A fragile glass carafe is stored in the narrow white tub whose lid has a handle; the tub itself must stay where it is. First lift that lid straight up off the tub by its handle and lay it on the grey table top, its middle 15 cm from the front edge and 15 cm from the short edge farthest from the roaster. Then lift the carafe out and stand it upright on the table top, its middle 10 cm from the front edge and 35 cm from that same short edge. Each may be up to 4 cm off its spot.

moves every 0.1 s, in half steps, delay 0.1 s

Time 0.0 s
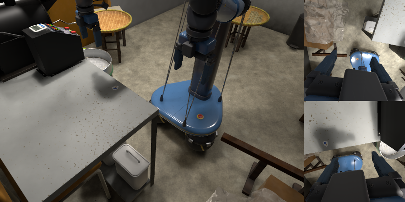C545 R437631470500600500427500568094e493577527 L536611386500600500427500568094e579577448

hold
R509500497500496502500
R519500493497492504500
R537498488497486508500
R556498482496478511500
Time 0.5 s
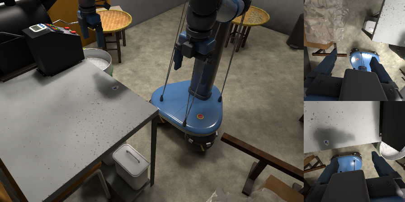C545 R440631469498600499424499565094e495578527 L535611386500600500427500568094e579577448

R569498476493472515500 L502498500
R576498473491470517500
R580498474493468517500
R580500474493468517500
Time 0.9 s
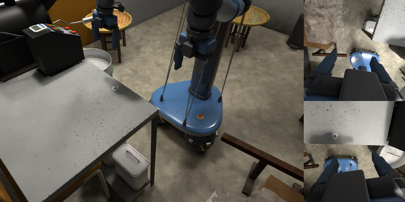C545 R453631464489599493414494550094e506584532 L536611386500600500427500568094e579577448

R580500472491468515500
R581498470491468515500
R583498470493468517500
R582498472493468517500
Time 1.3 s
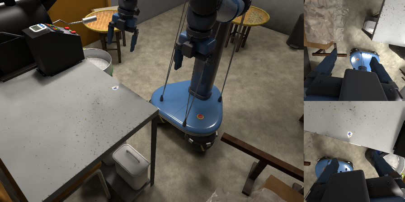C545 R473631457478596482405483526094e517588539 L536611386500600500427500568094e579577448

R578498473493470515500
R569498476494472513500
R555500479494478511500
R537500486495486507500
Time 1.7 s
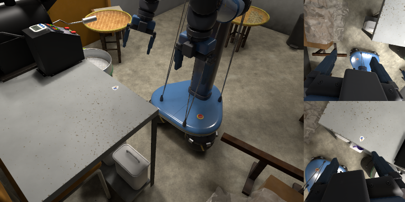C545 R489630452472592472404472505094e523590544 L536611386500600500427500568094e579577448

R522498492497492504500
hold
R502500500
hold
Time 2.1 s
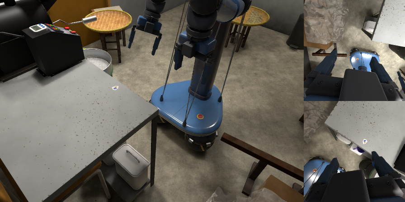C545 R493630450471591469405470501094e524590546 L536611386500600500427500568094e579577448

hold
R500502500 L500502502
R500510500e500510500 L500508500e500510500
R500518500e500520500 L500518500e500520500
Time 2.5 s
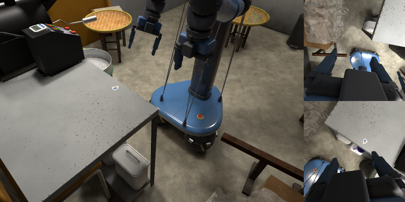C545 R493631450471591469405470501094e524590546 L536611386500600500427500568094e579578449

R500526502e500530500 L500528500e500530500
R500534500e500536500 L500536500e500536500
R500544500e500540502 L500544500e500542500
R500552500e500542502 L500550500e502544502
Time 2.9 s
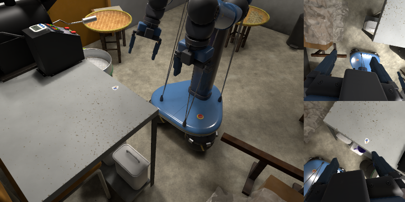C545 R493638450471591469405470501094e524596546 L536618386500600500427500568094e579583449

R500550500e500542502 L500548500e502544502
R500544500e500542502 L500544502e502542502
R500540500e500540500 L500540502e500542500
R500540502e500540502 L502540500e500542500
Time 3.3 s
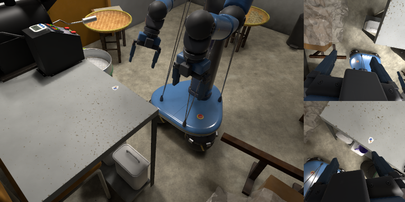C545 R493649450471591469405470501094e524605546 L536629386500600500427500568094e579593449

R500538500e500540500 L502538500e500540500
R500538500e500540500 L500540500e500540500
R500538500e500540500 L500538500e500540500
R500538500e500540500 L500536500e500540500
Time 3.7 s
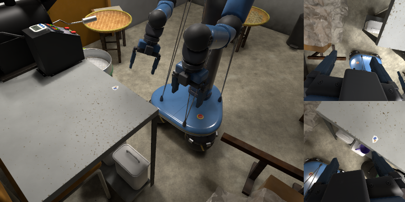C545 R493656450471591469405470501094e524614546 L536637386500600500427500568094e579602449

R500540500e500540500 L500538500e500540500
R500538500e500540500 L500540500e500540500
R500536500e500540500 L500538500e500540500
R500538500e500540500 L500538500e500540500
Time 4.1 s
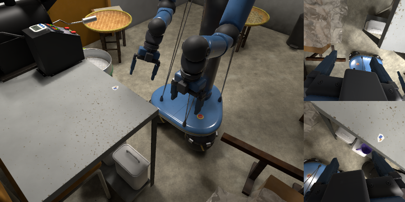C545 R493666450471591469405470501094e524623546 L536647386500600500427500568094e579611449

R502542500e500540502 L500540500e500542500
R502540500e500542502 L500540500e500542500
R500540500e500542502 L500542500e500542500
R500540500e500542500 L500540500e500542500
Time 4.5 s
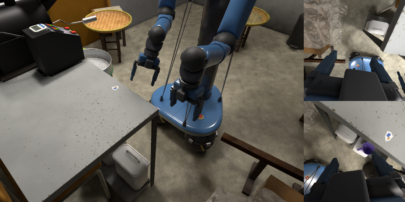C545 R493674450471591469405470501094e524632546 L536654386500600500427500568094e579620449

R500542502e500542500 L500540502e500542500
R500540500e500542500 L500540502e500542500
R500540500e500542500 L500540500e500542500
R500542500e500542500 L500542500e500542500
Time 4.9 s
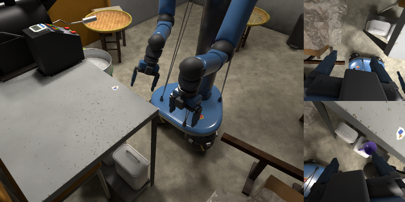C545 R493684450471591469405470501094e524641546 L536665386500600500427500568094e579629449

R500540500e500542502 L502540500e500542500
R500534500e500542500 L502534500e500540500
R500524500e500538500 L500524500e498536498
R500514500e500524500 L500514500e498522498
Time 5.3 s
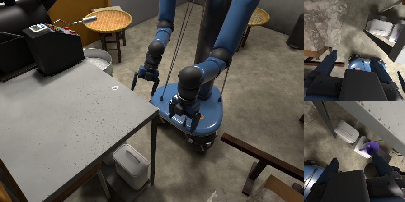C545 R493692450471591469405470501094e524650546 L536673386500600500427500568094e579638449

hold
hold
hold
hold
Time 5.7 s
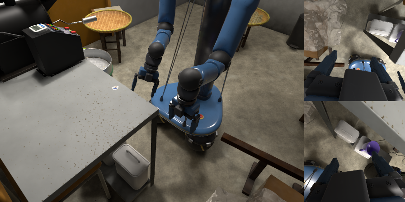C545 R493693450471591469405470501094e524653546 L536674386500600500427500568094e579641448

L500502500
R500506502 L500506500
R500514500e500514502 L500514500e500514500
R500524500e500526500 L500522500e500526500
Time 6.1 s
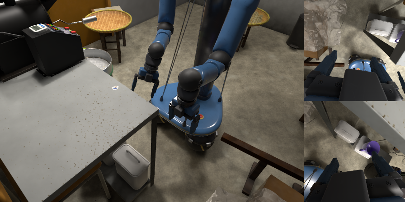C545 R493694450471591469405470501094e524653546 L536675386500600500427500568094e579641449

R500532500e500534500 L500530500e500534500
R500538500e500538502 L500538500e500538500
R500546500e500542502 L500548500e502542502
R500550500e500542502 L500552500e502544502
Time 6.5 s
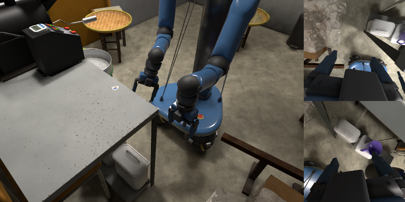C545 R493702450471591469405470501094e524660546 L536683386500600500427500568094e579648449

R500548500e500542502 L500548502e502542502
R502542500e500540502 L500542502e500542502
R502540500e500540502 L500540500e500540500
R500538502e500540502 L500536500e500540500
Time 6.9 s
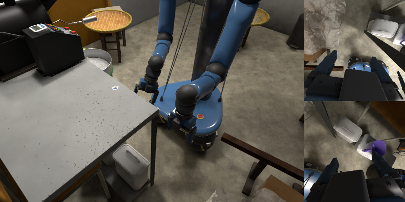C545 R493713450471591469405470501094e524669546 L536693386500600500427500568094e579657449

R500540502e500540502 L500538500e500540500
R500538500e500540500 L500538500e500540500
R500540500e500540500 L500540500e500540500
R500538500e500540500 L500540500e500540500
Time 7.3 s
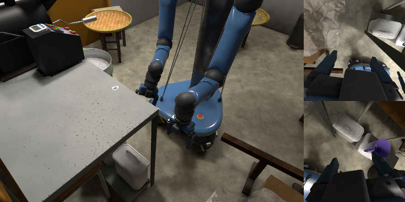C545 R493721450471591469405470501094e525678546 L536702386500600500427500568094e579666449

R500538500e500540500 L500538500e500540500
R500540500e500540500 L500540500e500540500
R500538500e500540500 L500538500e500540500
R500540500e500540500 L500540500e500540500
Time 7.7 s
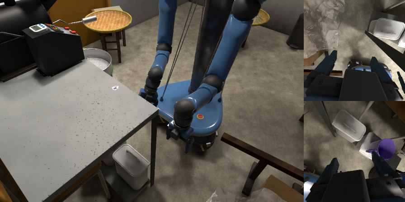C545 R493729450471591469405470501094e524687546 L536710386500600500427500568094e579675449

R500538500e500540500 L500538500e500540500
R500538500e500540500 L502538500e500540500
R500540500e500540500 L500538500e500540500
R500540500e500540500 L500540500e500540500
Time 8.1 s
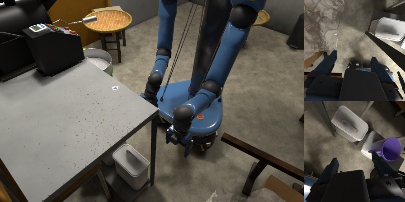C545 R493738450471591469405470501094e524696546 L536718386500600500427500568094e579684449

R500540500e500540500 L500540502e500540500
R500538500e500540500 L500540502e500540500
R500538500e500540500 L500538500e500540500
R500538500e500540500 L500538500e500540500
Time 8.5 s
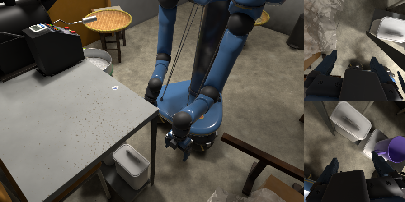C545 R493748450471591469405470501094e524705546 L536728386500600500427500568094e579692449

R500538500e500540500 L500538500e500540500
R500534500e500540500 L500534500e500540498
R500526500e500538500 L500526500e498536498
R500516500e500526500 L500516500e498524498
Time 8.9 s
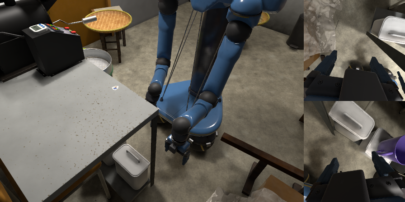C545 R493756450471591469405470501094e524713546 L536736386500600500427500568094e579701449

hold
hold
hold
hold
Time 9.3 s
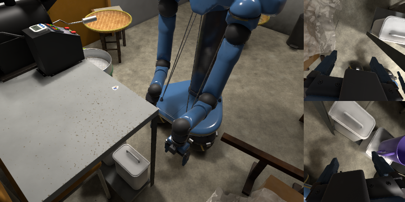C545 R493757450471591469405470501094e524717546 L536737386500600500427500568094e579704448

R499504494502496502496
R498506487501490504487
R494508477503484509500
R491510470504480513476
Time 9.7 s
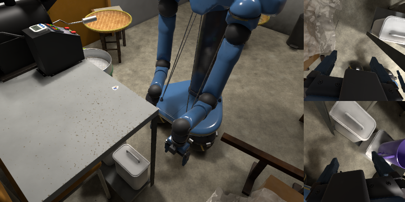C545 R493758448470590468405468496087e524717545 L536737386500600500427500568094e579704448

R490512464505474515500
R491512460505472515489
R489512457505472515500
R490514455505470517489
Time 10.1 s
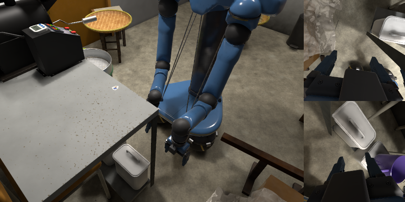C545 R490761440467588466412458477059e524715539 L536738386500600500427500568094e579704448

R490516455505470517500
R489516457505472515491
R486524455505472515500
R482532452507472516494
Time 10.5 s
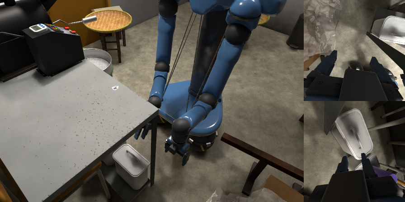C545 R488764430464585462426449457039e522713532 L536738386500600500427500568094e579704448

R480538452508474514500
R482538456508478512500
R485532469507484507500
R489522480503490505500
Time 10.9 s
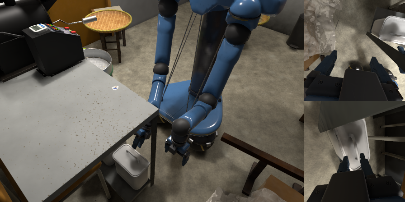C545 R484772421463584461439446442033e520709522 L536738386500600500427500568094e579704448

R496510489502494502500
R499502496500498500500
hold
hold
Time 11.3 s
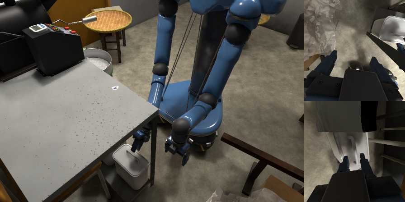C545 R483775418463584460443446438033e519706518 L536738386500600500427500568094e579704448

R495510493
R488520486
R485526483
R487526483
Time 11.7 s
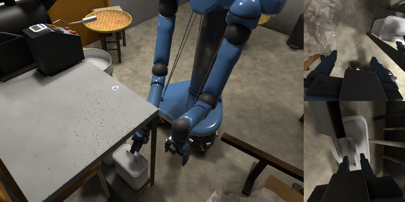C545 R481778416463584460443446438033e518705515 L536738386500600500427500568094e579704448

R488524486
R490520490
hold
hold
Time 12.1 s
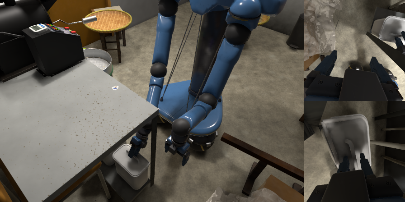C545 R479783413463584460443446438033e516700508 L536738386500600500427500568094e579704448

hold
R500500500500500500467
hold
hold
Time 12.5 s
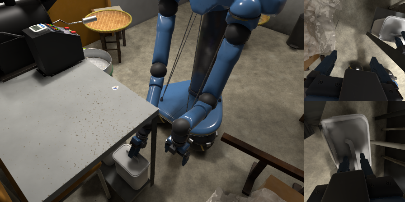C545 R479783413463584460443446438033e516699507 L536738386500600500427500568094e579704448

hold
hold
hold
hold
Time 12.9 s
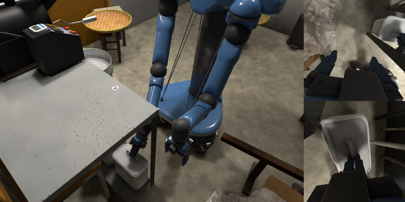C545 R479783413463584460443446438009e516699507 L536738386500600500427500568094e579704448

hold
hold
hold
R500488500
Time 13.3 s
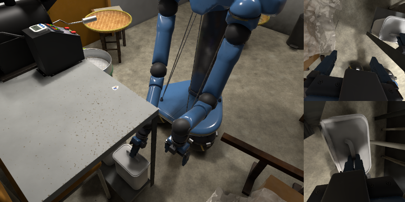C545 R479783413463584460443446438009e516699507 L536738386500600500427500568094e579704448

R500472498
R499452496
R497440495
R495436495
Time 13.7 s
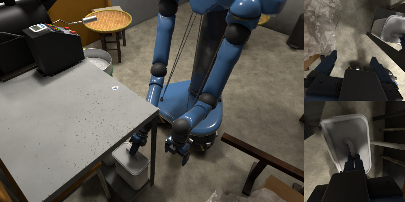C545 R479776413463584460443446438009e516701510 L536738386500600500427500568094e579704448

R495440495
R496454497
R498470498
R498484498
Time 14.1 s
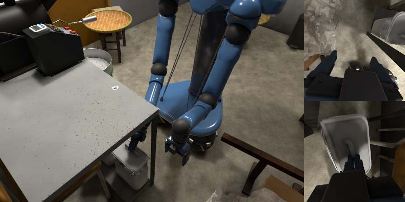C545 R478765412463584460443446438009e516703512 L536738386500600500427500568094e579704448

R500494500
hold
hold
R491488506498500502500
